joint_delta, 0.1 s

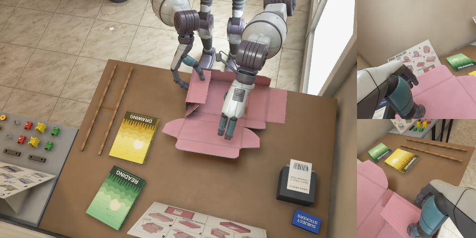R joints 38 13 -38 100 10 -87 125, 713 32 872, 34 64 -69, 37 -76 -53, 60, tips 22 17 153, 30 98 155, 6 98 155. L joints 58 12 -12 75 15 -69 15, 943 216 1028, 19 -12 -97, -98 -8 -18, 60, tips 22 -18 153, 30 -97 154, 6 -98 154. Torso joints 544. Base. Camera 1433 286 2087, -39 -20 -90, -28 96 -8

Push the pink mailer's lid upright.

R501499499499498500500499t497501500i500500501m500500500 L562496461379517582507499t500500500i500500500m500500500 B500500500
